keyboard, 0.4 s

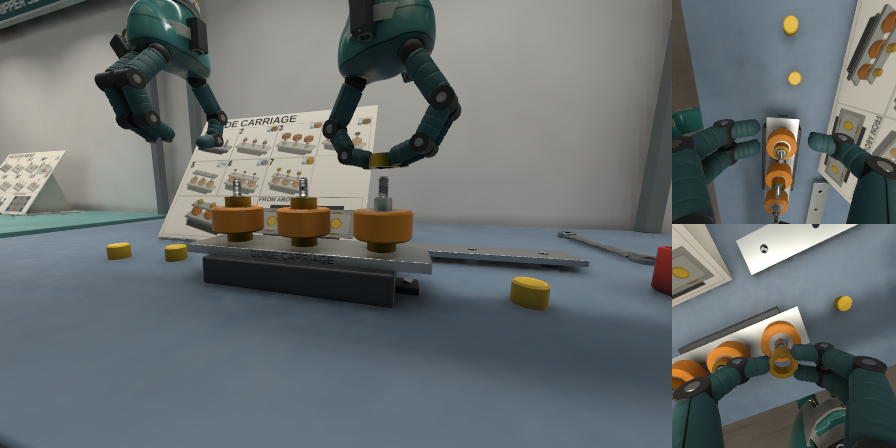R 48 -21 238, 5 100 -3, 81 -6 -58, 20, tips 0 -21 129, 12 15 131, -12 16 131. L -188 -52 306, 0 100 1, 26 -1 97, 46, tips 0 32 129, 12 -31 131, -12 -31 131. Base. Camera 101, 0 14 99, 100 0 0

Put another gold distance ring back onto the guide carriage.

R> f4 w1 x15
